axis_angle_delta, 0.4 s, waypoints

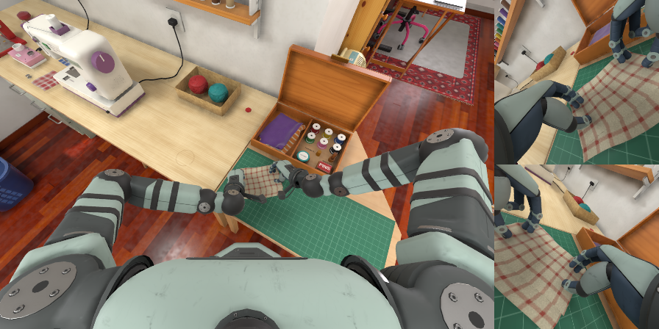R 436 -106 772, 7 29 -95, 95 27 16, 24, tips 13 21 104, 20 58 105, 5 58 105, -9 34 55. L 409 18 770, 17 -15 -97, -98 -16 -15, 24, tips 13 -21 104, 20 -58 105, 5 -58 105, -8 -34 55. Base. Head 0 62. Camera 119 -1 1466, 47 0 -89, 0 -100 0

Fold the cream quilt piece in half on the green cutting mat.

right position: -0.1 0.0 -0.5; gripper: 2.4; thumb: 0.0 0.0 0.0; index: 0.0 0.0 0.0; middle: 0.0 0.0 0.0; ring: 0.0 0.0 0.0
left position: 0.0 0.0 -0.5; rotation: -0.85 -0.53 -0.02 0.2; gripper: 2.4; thumb: 0.0 0.0 0.0; index: 0.0 0.0 0.0; middle: 0.0 0.0 0.0; ring: 0.0 0.0 -0.1
base: 0.0 0.0 0.0
